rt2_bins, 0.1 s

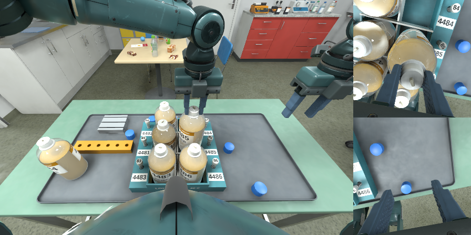R 386 -334 275, 0 0 -100, 0 -100 0, 54. L 415 -52 258, 0 0 -100, 1 -100 0, 31. Base. Head 0 45. Camera 111 0 530, 71 0 -71, 0 -100 0

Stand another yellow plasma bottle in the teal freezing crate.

0 128 128 128 128 128 128 129 128 128 117 128 128 128 254 128 128 128 128 128
